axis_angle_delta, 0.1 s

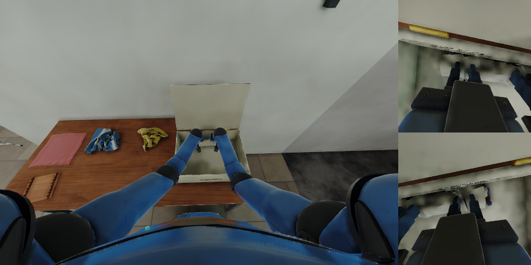R 653 -149 59, 40 0 -92, -1 -100 0, 24. L 653 -4 59, 41 0 -91, 0 -100 0, 24. Base. Camera 104 -3 901, 60 -2 -80, -4 -100 0

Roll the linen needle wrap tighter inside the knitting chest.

right position: 0.0 -0.1 0.0
left position: 0.0 0.1 0.0
base: 0.0 0.0 0.0
